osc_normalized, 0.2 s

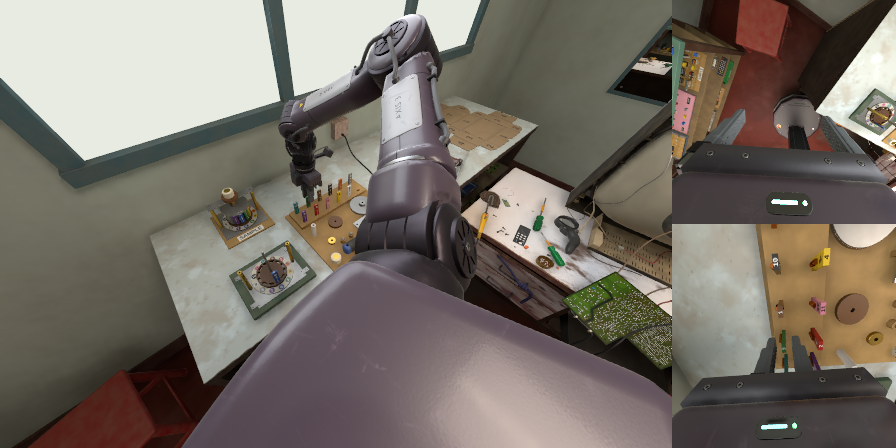R 431 -538 69, 1 0 -100, -92 40 -1, 22. L 494 180 336, 0 0 -100, 0 -100 0, 110. Base. Head -63 50. Camera 90 -71 613, 28 -57 -77, -89 -45 0

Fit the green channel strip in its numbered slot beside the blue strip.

[-0.001, 0.001, -0.002, 0.000, 0.000, 0.000, 0.96, 0.000, 0.000, 0.000, 0.000, 0.000, 0.000, -1.00, 0.000, 0.000, 0.000, 0.000, 0.000]
